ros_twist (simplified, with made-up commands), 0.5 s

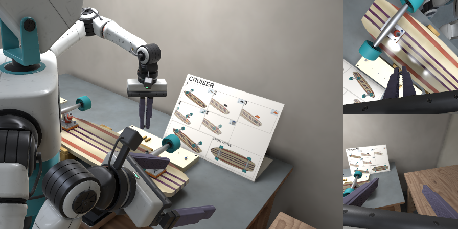R 365 -339 333, 81 41 -43, 36 -91 -19, 128. L 426 207 170, 0 1 -100, -100 7 0, 9. Base. Camera 151 -827 748, 30 84 -44, 95 -30 8

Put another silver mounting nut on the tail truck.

right_twist: {linear: {x: 0.000, y: 0.000, z: 0.000}, angular: {x: 0.00, y: 0.00, z: 0.00}}
right_gripper: {position: 0.128}
left_twist: {linear: {x: 0.013, y: -0.229, z: 0.008}, angular: {x: 0.01, y: -0.01, z: 0.51}}
left_gripper: {position: 0.008}
cmd_vel: {linear: {x: 0.000, y: 0.000}, angular: {z: 0.000}}
